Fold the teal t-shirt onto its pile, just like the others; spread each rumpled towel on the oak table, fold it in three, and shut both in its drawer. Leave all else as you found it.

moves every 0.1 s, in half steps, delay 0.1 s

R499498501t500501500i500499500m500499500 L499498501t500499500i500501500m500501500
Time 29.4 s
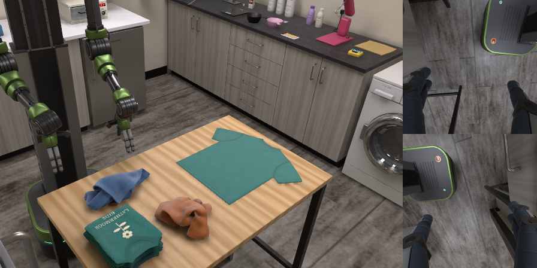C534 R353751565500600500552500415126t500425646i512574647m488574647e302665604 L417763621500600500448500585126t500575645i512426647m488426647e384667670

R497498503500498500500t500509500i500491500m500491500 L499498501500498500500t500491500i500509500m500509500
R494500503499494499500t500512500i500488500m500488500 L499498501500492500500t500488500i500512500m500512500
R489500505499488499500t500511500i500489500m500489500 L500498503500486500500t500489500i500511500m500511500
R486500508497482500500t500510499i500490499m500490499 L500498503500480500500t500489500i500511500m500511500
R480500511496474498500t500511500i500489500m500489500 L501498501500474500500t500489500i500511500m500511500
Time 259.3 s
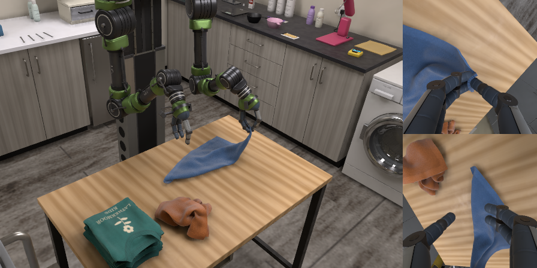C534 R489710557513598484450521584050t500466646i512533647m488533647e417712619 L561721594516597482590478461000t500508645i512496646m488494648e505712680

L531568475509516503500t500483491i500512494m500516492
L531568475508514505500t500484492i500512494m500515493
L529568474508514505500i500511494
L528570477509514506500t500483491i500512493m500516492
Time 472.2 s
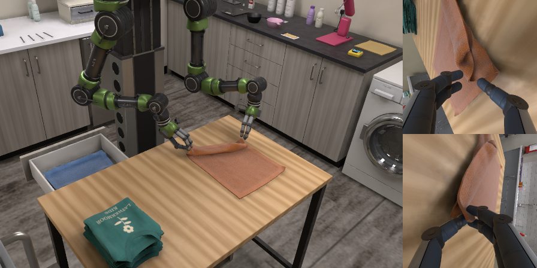C534 R493746591577556469550417476000t500494643i512503646m488502645e376702628 L558743616475570433524572565024t500521645i512480647m488480647e499712690

L499510491
L499512487
L498514482498500501500
L497516481
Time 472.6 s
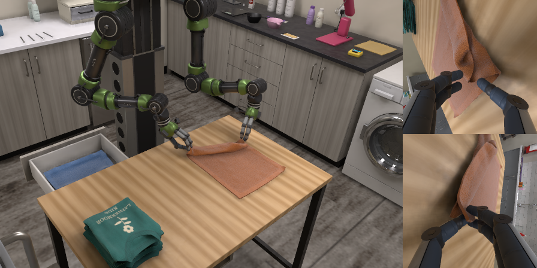C534 R493746591577556469550417476000t500494643i512503646m488502645e376702628 L558745615475570433524572565024t500521645i512480647m488480647e500712689

L494514480
L494512480
L493508481
L493506481
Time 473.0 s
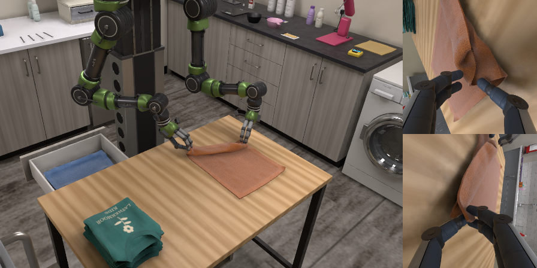C534 R493746591577556469550417476000t500494643i512503646m488502645e376702628 L558747611474569433524572565024t500521645i512480647m488480647e501712689

L491504482
L491504482
L490502485
L489502486497498499500
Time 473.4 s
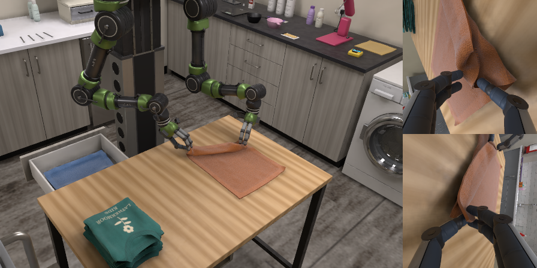C534 R493746591577556469550417476000t500494643i512503646m488502645e376702628 L557748608475569433524572565024t500521645i512480647m488480647e501712688

L487500487
L485498488496498500500
L486498490496498500500
L485498491494498502500
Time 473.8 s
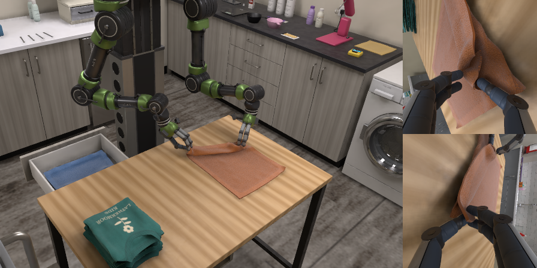C534 R493746591577556469550417476000t500494643i512503646m488502645e376702628 L555748606475568431523573564024t500521645i512480647m488480647e501712688

L486496493494496502500
L485494495491494504500
L486492500489492505500
L486490504488492503500
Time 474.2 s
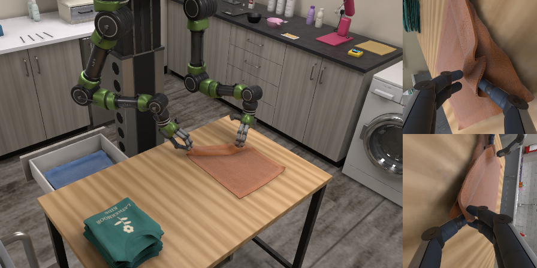C534 R493746591577556469550417476000t500494643i512503646m488502645e376702628 L553748604476565428521576562024t500521645i512480647m488480647e499712690

L485486507488492503500
L485486507488492503500
L488486508486490504500
L488488508486490504500
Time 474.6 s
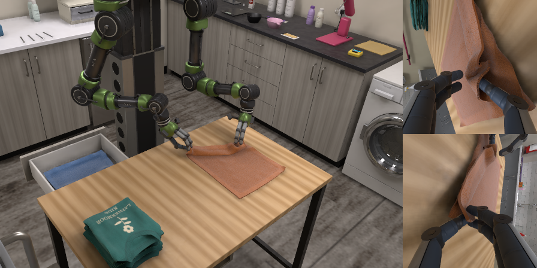C534 R493746591577556469550417476000t500494643i512503646m488502645e376702628 L551746605478560423517580558024t500521645i512480647m488480647e496712693

L491488508486492504500
L493488507488492503500
L493490507489492502500
L494490506491494501500
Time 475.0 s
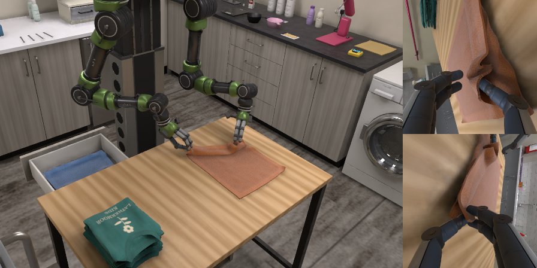C534 R493746591577556469550417476000t500494643i512503646m488502645e376702628 L549744606481554418512584552024t500521645i512480647m488480647e492712696

L496492505492494503500
L498494504494496502500
L499496503
hold
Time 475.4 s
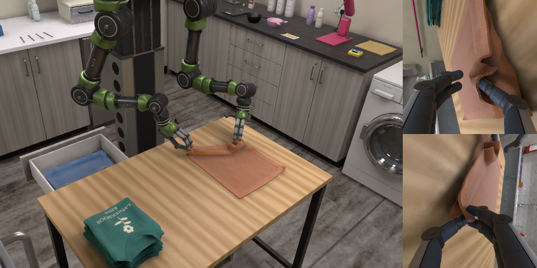C534 R493746591577556469550417476000t500494643i512503646m488502645e376702628 L549743607483550415510586549024t500521645i512480647m488480647e490712697

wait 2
L498502501t500495500i500506500m500506500
L498504501503500501500
L500506500504500500500t500495500m500506499
L499506498506500498500t500495500i500506499m500507499
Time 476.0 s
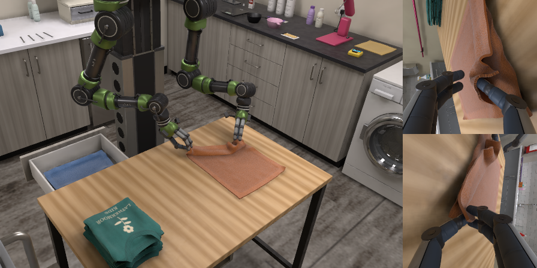C534 R493746591577556469550417476000t500494643i512503646m488502645e376702628 L549743607483550415510587549018t500518645i512484647m488483647e489712698

L499506498t500495500i500506500m500506500
L499506498504500500500t500495500i500506500m500505500
L499506498504500500500t500495500i500505500m500505500
L499506498506500498500t500495500i500506500m500506500
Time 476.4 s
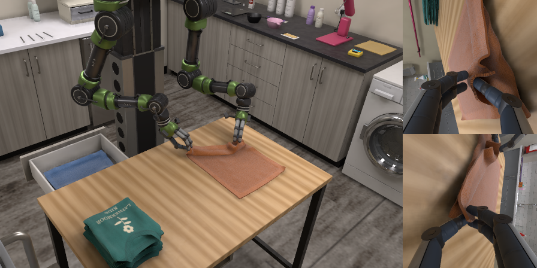C534 R493746591577556469550417476000t500494643i512503646m488502645e376702628 L549744606483553417510585552006t500512645i512490647m488489647e490712697

L500506500t500495500i500506500
L500504500t500495500i500506500m500506500
L500502500502500499500t500494499i500507499m500507499
Lt500494498i500506498m500505498
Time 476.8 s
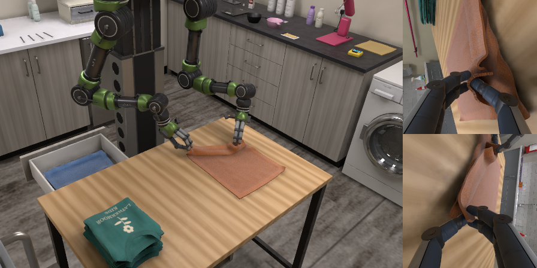C534 R493746591577556469550417476000t500494643i512503646m488502645e376702628 L549745606484555418511584554000t500509646i512494648m488493648e491712697

L498500501t500485493i500513494m500512494
Lt500478488i500518491m500517491
Lt500476486i500520489m500519490
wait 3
R498498501 L499498506503504501500
R495498503 L499496513503506501500
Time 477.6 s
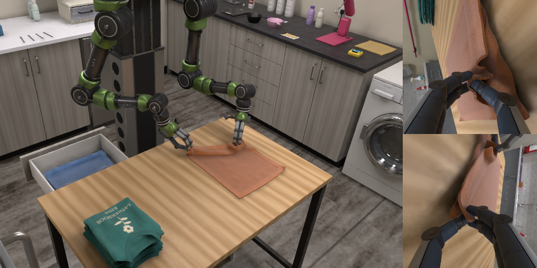C534 R493746591577556469550417476000t500494643i512503646m488502645e376702628 L549745606484555418511583554000t500507646i512496647m488495647e491712697

R493496507 L498492523504510500500
R491494508500498500500 L498488530503514498500
R489492509499496498500 L495486537503518498500
R488492510 L495486541506520498500
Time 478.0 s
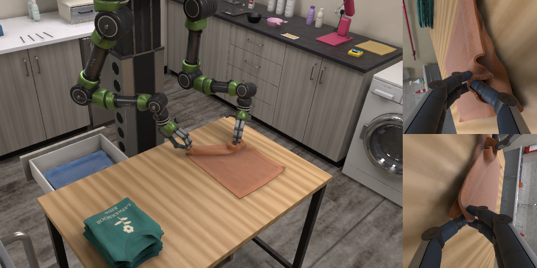C534 R492746592577556469551417476000t500494643i512503646m488502645e375702627 L549745609480557420514582555000t500507646i512496647m488495647e491712697

R487492513500496500500 L493486545506522498500
R485492514500496500500 L493486545506522498500
R485492514500496500500 L491486546506524498500
R485494514500496500500 L489488545506524498500
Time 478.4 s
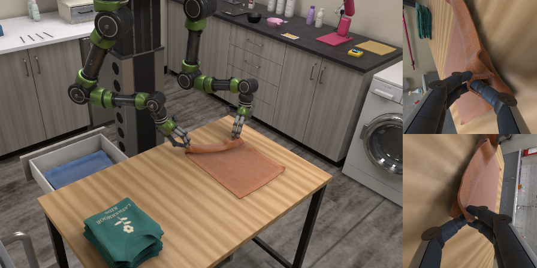C534 R491744593578556470551417477000t500494643i512503646m488502645e373701628 L548742615472559424521581556000t500507646i512496647m488496647e490712696

R485494514500494500500 L486490545508524497500
R484496515500494500500 L483492544508522497500
R484498515500494500500 L483496544508522497500
R484498515501494502500 L480498544508522497500
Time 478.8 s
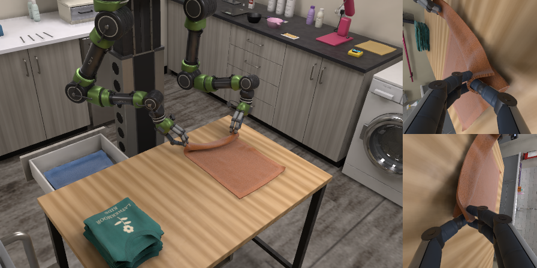C534 R488744596578556473552417479000t500494643i512503646m488502645e370699628 L545741623463562431529578555000t500507646i512496647m488496647e490712696

R485500517501494502500 L479500542508522497500
R483502518501494502500 L478502540509522496500
R483504518 L478506540509522496500
R483504518500494500500 L475506540509522496500
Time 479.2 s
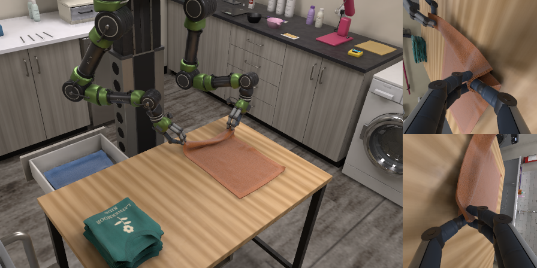C534 R486744598579556475553417480000t500494643i512503646m488502645e367697628 L542741630457566438536575555000t500507646i512496647m488496647e488711696

R485506517501494502500 L476508537508522497500
R485506517501494502500 L475510535508522497500
R485508517501494502500 L477514534508522497500
R485508517499494503500 L476516532507520496500
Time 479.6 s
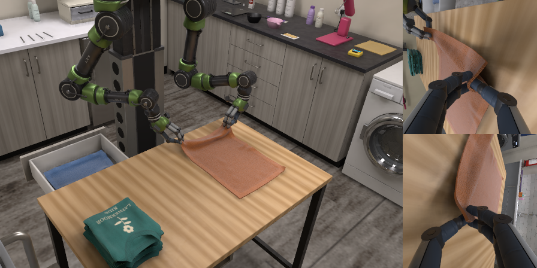C534 R483745601579557478554418481000t500494643i512503646m488502645e364696627 L538742636451569447544572553000t500507646i512497647m488496647e486711698

R485510517499494503500 L476516530507518496500
R484510515 L478516528507516496500
R485510514501496502500 L480514525507516496500
R489508512500496500500 L484514522505514497500
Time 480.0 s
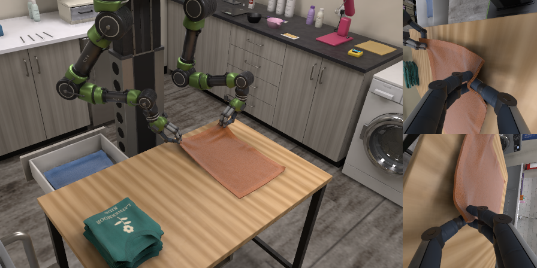C534 R481746603579558480555419483000t500494643i512503646m488502645e362694625 L535745641448572455551569551000t500507646i512497647m488496647e483710700

R492506510500496500500 L488512518503512498500
R494506509 L490510514503508498500
hold
hold
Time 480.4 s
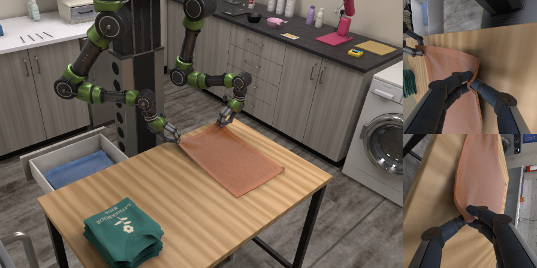C534 R479747605579558482556419484000t500494643i512503646m488502645e360693624 L532747644446574460556567549000t500507646i512497647m488496647e481710701

hold
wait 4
L499500498
hold
R501500502
